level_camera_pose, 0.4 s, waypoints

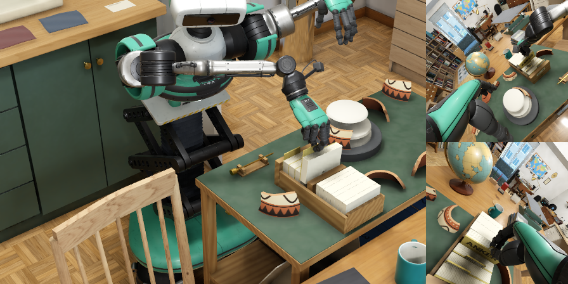R 249 1077 1522, 4 100 -8, 59 -8 -81, 0, tips 16 41 124, 25 54 125, 7 54 125, -10 43 56, -22 42 50. L 318 912 1847, 0 100 0, -46 0 89, 96, tips 15 12 123, 21 -106 124, 4 -106 125, -13 -107 122, -28 -104 102. Base. Camera 1235, -1 57 82, 100 2 0
R562769631504600492559492419000t500500500i500500500m500500500r500500500l500500500 L580728712500600500454500589096t500500500i500500500m500500500r500500500l500500500 B500500500

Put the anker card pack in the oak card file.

R565772632500599487559490420000t503516494i497491496m499492496l501499500
